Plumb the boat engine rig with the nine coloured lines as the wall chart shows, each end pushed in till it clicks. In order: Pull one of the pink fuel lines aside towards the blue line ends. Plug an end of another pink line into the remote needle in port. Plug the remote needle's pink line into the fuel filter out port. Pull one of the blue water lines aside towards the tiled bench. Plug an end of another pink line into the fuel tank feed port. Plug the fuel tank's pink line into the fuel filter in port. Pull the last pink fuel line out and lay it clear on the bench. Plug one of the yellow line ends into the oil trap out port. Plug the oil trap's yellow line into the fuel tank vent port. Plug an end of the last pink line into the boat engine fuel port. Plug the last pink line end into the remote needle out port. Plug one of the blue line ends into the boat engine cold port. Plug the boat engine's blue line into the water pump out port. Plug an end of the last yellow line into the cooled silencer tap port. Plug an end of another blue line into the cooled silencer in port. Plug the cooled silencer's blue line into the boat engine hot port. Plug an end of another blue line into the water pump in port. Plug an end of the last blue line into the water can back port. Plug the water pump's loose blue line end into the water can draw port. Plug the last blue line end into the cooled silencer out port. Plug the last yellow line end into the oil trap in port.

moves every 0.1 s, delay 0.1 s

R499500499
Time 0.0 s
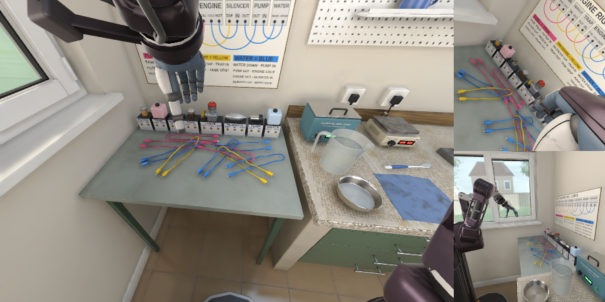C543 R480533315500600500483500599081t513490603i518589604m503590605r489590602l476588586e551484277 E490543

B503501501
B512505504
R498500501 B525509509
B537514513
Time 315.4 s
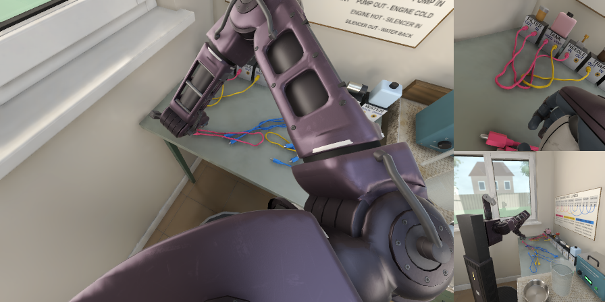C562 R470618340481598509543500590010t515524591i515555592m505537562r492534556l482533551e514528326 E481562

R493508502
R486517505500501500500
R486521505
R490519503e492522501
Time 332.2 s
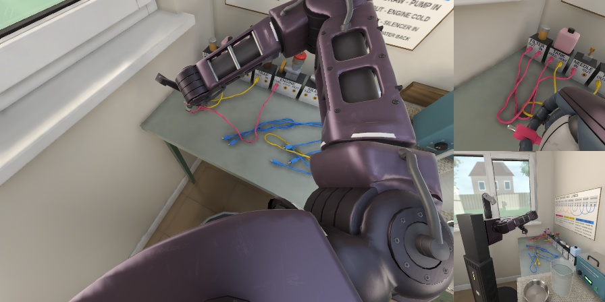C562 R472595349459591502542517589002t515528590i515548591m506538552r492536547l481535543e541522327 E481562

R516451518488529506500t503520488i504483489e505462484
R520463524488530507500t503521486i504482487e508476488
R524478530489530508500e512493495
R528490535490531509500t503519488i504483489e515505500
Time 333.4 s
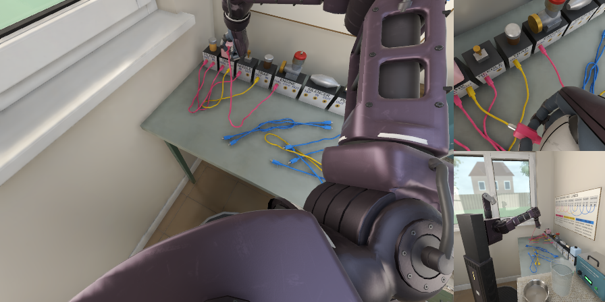C562 R500581385440573532576565493001t515529590i515548590m506538552r492536547l481535543e554523325 E481562

R511533512501515507500t503519488i504483489
R509534510502514506500t502515491i503487492
R509533510502513506500t501510495i502491496m500500499r500501499l500501499
R509533510502513506500t501509495i502492496
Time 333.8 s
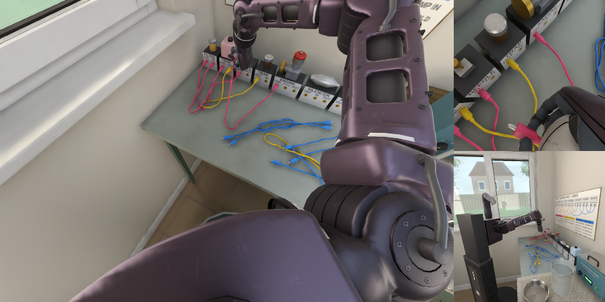C562 R506596393442566548564573476002t515529590i515548591m506538552r492536547l481535543e556533327 E481562

R509533510502513506500m499500500
R509533510502513506500m500500501l501499501
R509533510503513506500t502511494i500490495r500500501
R508533510503513505500t502510495i500491495
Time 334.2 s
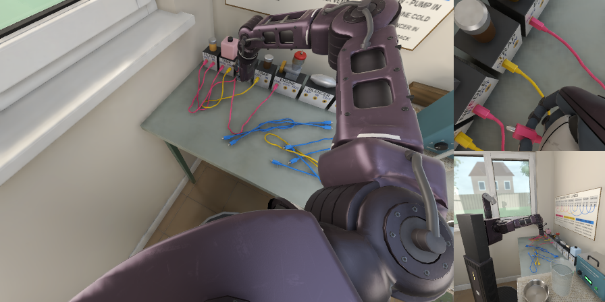C562 R510609398447560560552579467002t515528590i517548591m505538552r492537546l482535542e556541329 E481562

R509533510504513505500
R508530510504512505500t501512493i502490494
R505520506502508503500t502515492i503488493
Rt501514493i503487493
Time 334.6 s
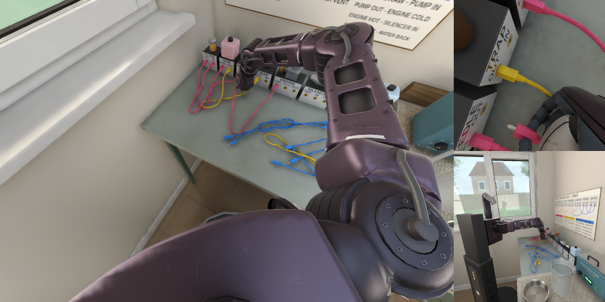C562 R514622403454553571540584463002t516528590i515548590m506538552r492537547l482535543e554550329 E481562

Rt500511495i502490495
hold
hold
R502501502503497490500
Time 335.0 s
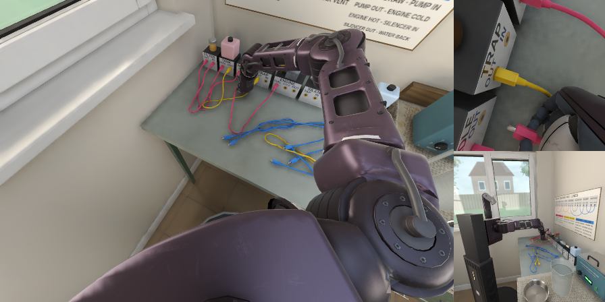C562 R514623403455553571540584462002t515528590i515548591m506538552r492537547l482535543e553550329 E481562

R503502505505495482500e483501504
R502501504504496484500e486503503
Re494501501
hold
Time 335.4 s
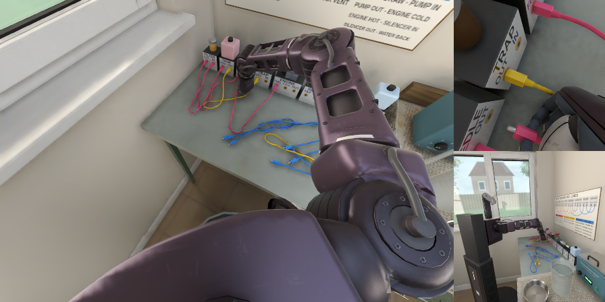C562 R515624404461558572555577468003t514528590i515548591m506538552r492537547l482535543e549550330 E481562

hold
Rt502513493i502488494
R501499502500501500500t502517491i503485492
R504499507498503501500t503519489i503483489
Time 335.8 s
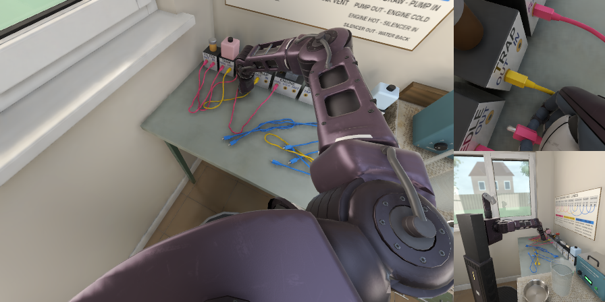C562 R515624405462558572556577468002t514528590i517548591m506538552r492537547l482535543e548550330 E481562

R506500509497503502500t504521487i503482487
R506500508t504523485i504480485
R504499506
hold
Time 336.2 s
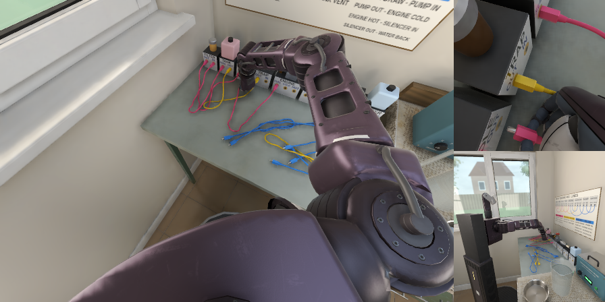C562 R517624408463559572553577464001t513529590i516547591m506538552r492537547l482535543e546553331 E481562

hold
hold
R501501501496503502500
R501501502493505504500
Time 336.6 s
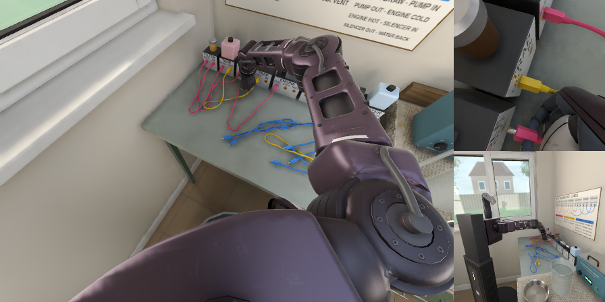C562 R518624409463559572553577463001t513529590i516548591m506538552r492537547l482535543e545554331 E481562

R501501502494504503500
R502500502
R503497502500500501500
R504495502500500501500
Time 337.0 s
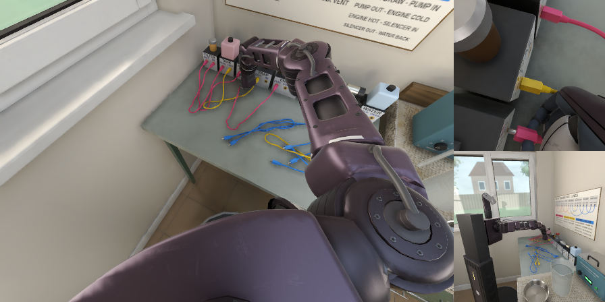C562 R518624410465563569548575455001t512529590i516547591m506538552r492537547l482535543e542556331 E481562

R504496502
R502497501500500500500
hold
hold
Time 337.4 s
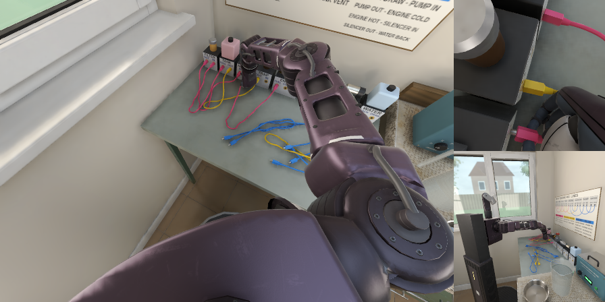C562 R519624410465564569547575455001t512529590i516548591m506538552r492537547l482535543e542556331 E481562

R503497502500500500500
R504496504499501501500
R505496506499501501500
R505496507499501501500
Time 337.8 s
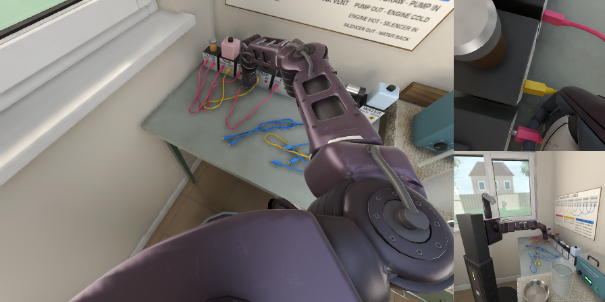C562 R519624411465564569547575453001t511529590i516548591m506538552r492537547l482535543e541557331 E481562

R506497508
R506498507500500500500
R506498505
hold
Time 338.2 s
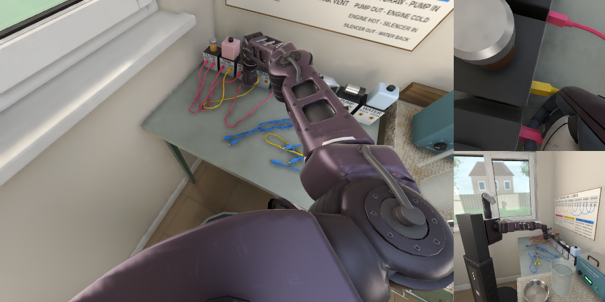C562 R520623413466565568545575451000t510530589i515548591m506538552r492537547l482535543e535560331 E481562

hold
hold
R502499502t507519489i504481487m500499501r500499500
R500500500500500500500t506509496i502490494m500499504r500498502l500500501
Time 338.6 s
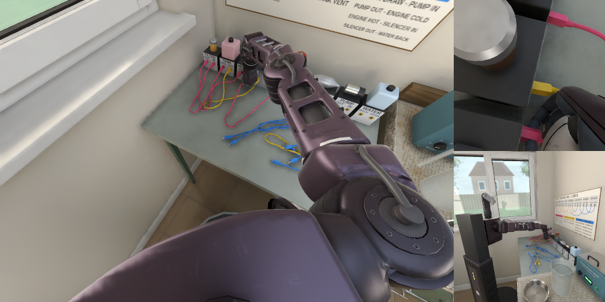C562 R520623413466565568545575451000t510531589i515549591m506538553r492537547l482535543e534561331 E481562

Rt505497501i500502499m500499507r500498506l500499504
R500500499t504493502i499507500m499501506r500498507l501498506
R499499497502500499500t504493502i499507501m499500505r500499506
R497499491502502498500i499506501m500499504r499500505l500499503
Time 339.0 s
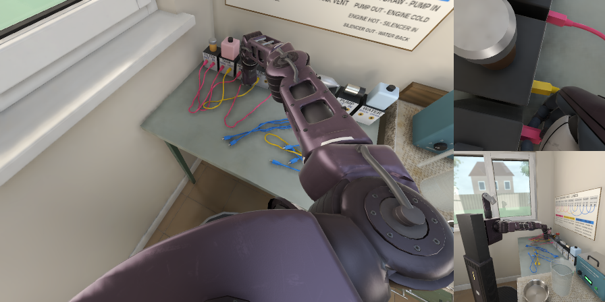C562 R520623412467565568545575451008t514525591i515554591m505537559r492533553l483533548e536559330 E481562

R495499487502503498500t500498500m500499504r499500504
R495499486502503498500l500500501
R496499490502502499500t500501500r500501502
hold
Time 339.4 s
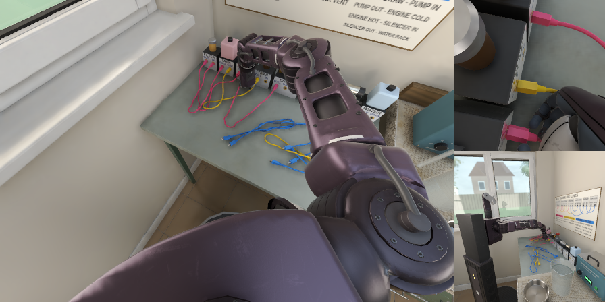C562 R518623408471564571545575451011t515523591i514557592m505536563r491533557l482533550e542554331 E481562

hold
Rm500500499
R499499498i500499500r500500499
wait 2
R501493493t500502499i501497499r500500499
R503486486t501509496i502491496m500500498r500500497l500500499
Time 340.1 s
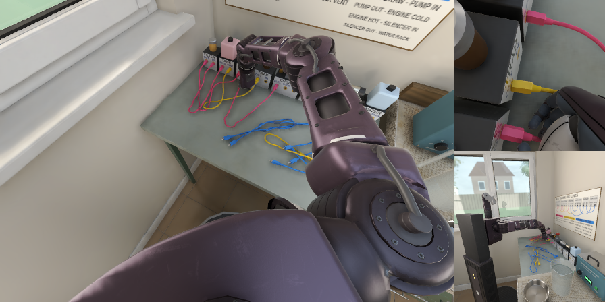C562 R518623408471564571545575451009t515524591i514556592m505536562r491534557l482533550e544552331 E481562

R508483476t500504498i501495498m500501500r500500498
R513485469t501511495i502490495m500500498r500500497l500500498
R518490461t499496502i498506503m500500502r500500501l500500501e547487487
R521492457e549491483
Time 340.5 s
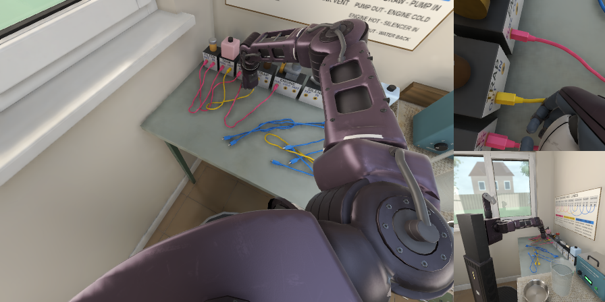C562 R522617398471564572545575451000t515533587i517546588m505536561r491534554l482533548e559544328 E481562

R522493456i498507503e547493480
R522493456e546498477
R523494455e544502475
R523493456
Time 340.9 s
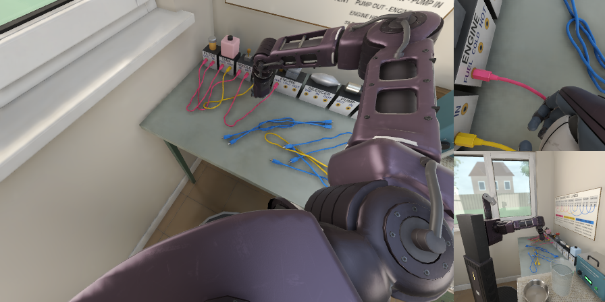C562 R529613383471564572545575451006t514526590i515554591m505536563r491534556l482533550e573541322 E481562

R523493456
R521495458
R514497472
hold
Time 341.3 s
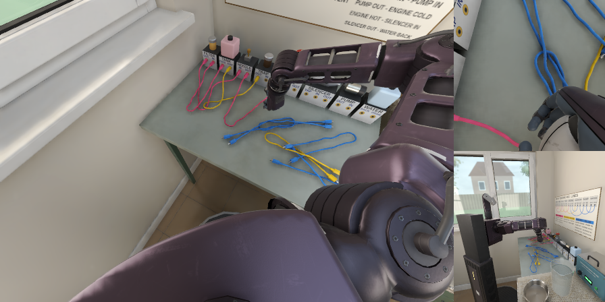C562 R540611364471563572545575451007t514526590i515554591m505536563r491534556l482533550e590542309 E481562

hold
hold
hold
R500499499 B501500500
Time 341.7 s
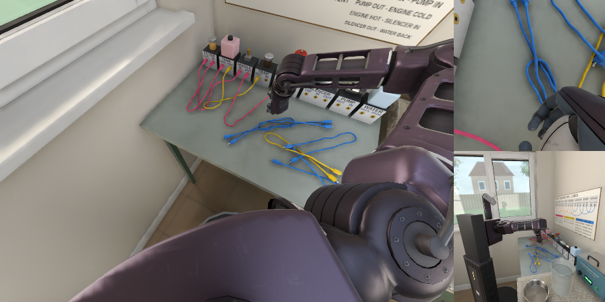C562 R540611363471564571545575451007t514526590i515554591m505536563r491534556l482533550e591542309 E481562

B508501504
B520503512
B534506521
B546508529
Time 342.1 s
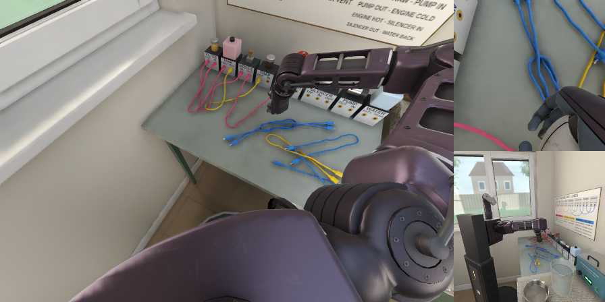C562 R540610364471563572545575451007t514526590i515554591m505536563r491534556l482533550e590542310 E481562

B554510534
B559511537
B560511537
B557510536
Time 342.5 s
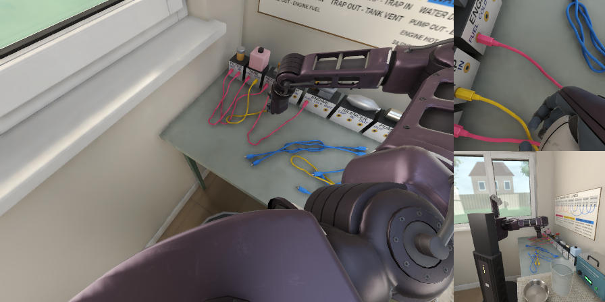C562 R540611363471564571545575451007t514526590i515554591m505536563r491534556l482533550e590542309 E481562

B550509531
B541508526
B529506518
B514503509
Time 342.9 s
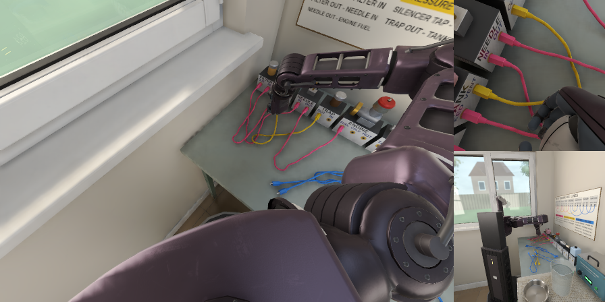C562 R541611363471564571545575451007t514526590i515554591m505536563r491534556l482533550e590542309 E481562

hold
hold
hold
hold
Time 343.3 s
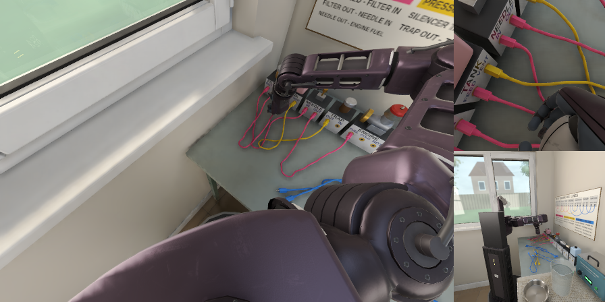C562 R540610363471564572545575451007t514526590i515554591m505536563r491534556l482533550e590542309 E481562

hold
hold
hold
R503499497t500499500i500501500
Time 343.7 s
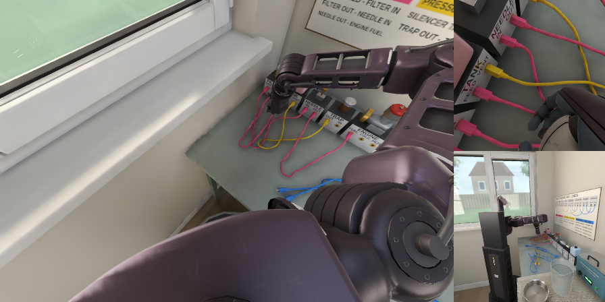C562 R540611363471564571545575451007t514526590i515554591m505536563r491534556l482533550e591542309 E481562

R522500489497503499500t500497500i500503500
R545500480494507498500
R558500474493509498500
R559500472493509499500
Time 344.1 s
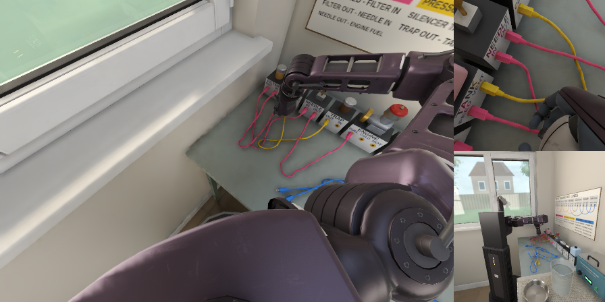C562 R552611358476568570543571445011t514523590i515556591m505536563r491534556l482533550e600545298 E481562

R557501471493509499500
R556501469494510499500
R554501465495511499500e520511449
R552501461497512500500e517500448
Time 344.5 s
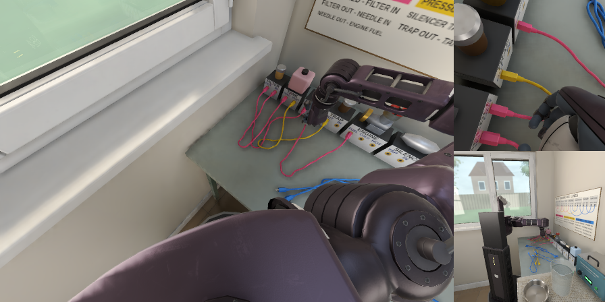C562 R576612347486574566535566434011t514523590i515557591m505536563r491534556l482533550e609551278 E481562

R551500458498513500500e513490447
R550500456499513499500
R547499457500513499500
R546500456500513499500
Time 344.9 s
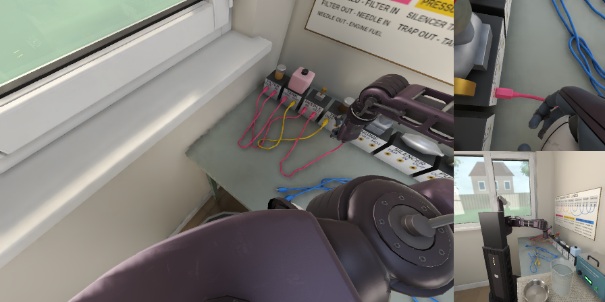C562 R597612330497576565523564427011t514523590i515557591m505536563r491534556l482533550e613548257 E481562

R543501457497513498500e497461468
R538502459494512497500e495454482
R532503462491512496500e496468488
R528504463489512495500e497483492
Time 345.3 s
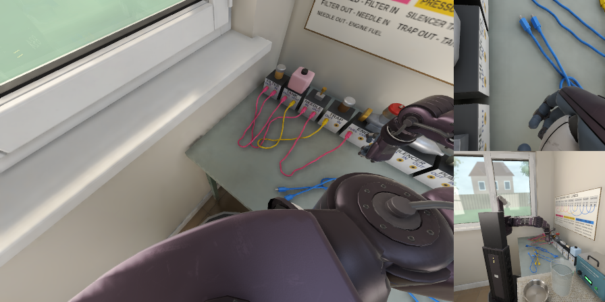C562 R614612313510578561512560421011t514523590i515557591m505536563r491534556l482533550e612535246 E481562

R523505465487511494500e497482503
R520506467486510494500e497481511
R518506470485510494500e497481518
R517506469484510494500e497483522
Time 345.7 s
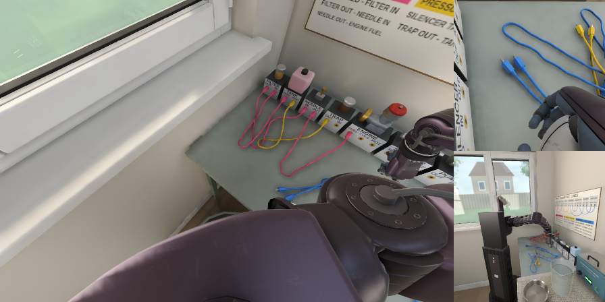C562 R624615299524586545503545411011t514523590i515557591m505536563r491534556l482533550e610528248 E481562

R517507469484509494500e498488522
R517506470484509495500e498492523
R518506469484509496500
R517506471485508496500
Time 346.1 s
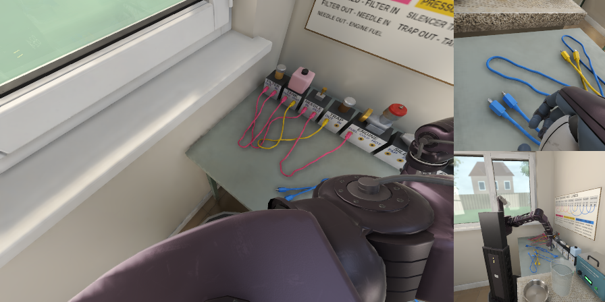C562 R632617285535591521494525403011t514523590i515557591m505536563r491534556l482533550e609524257 E481562

R510504482490505497500e500502513
R503501492
hold
hold
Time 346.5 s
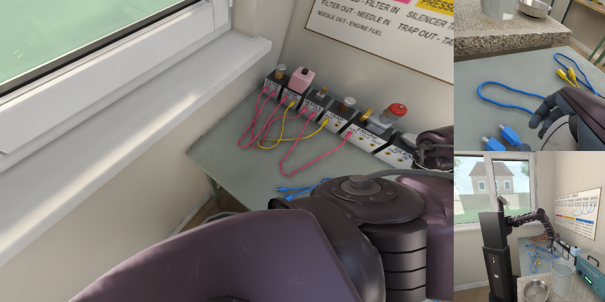C562 R636619279539592509489514402011t514523590i515557591m505536563r491534556l482533550e609524260 E481562

hold
hold
hold
R499500501
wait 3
R503503503501490504500t500502499i500498499m500500499
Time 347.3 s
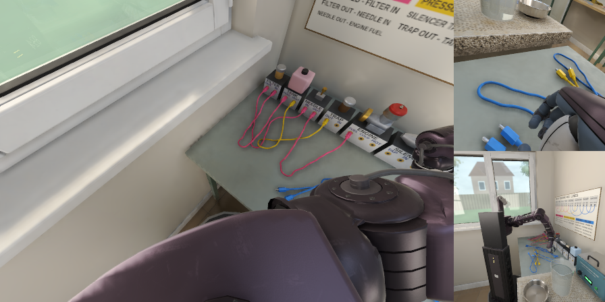C562 R636619279539592509489514402011t514523590i515557591m505536563r491534556l482533550e609524260 E481562

R507507505502480507500t501510496i501491496m500500498r500500498l501500498
R510509505502474509500t500504499i500496499m500500499r500500499l501500500
R510509505502475509500t501510496i502490496m500500498r500500498l500500499
R506512503501483507500t500499501i500499501m500500501r500500501l500500501
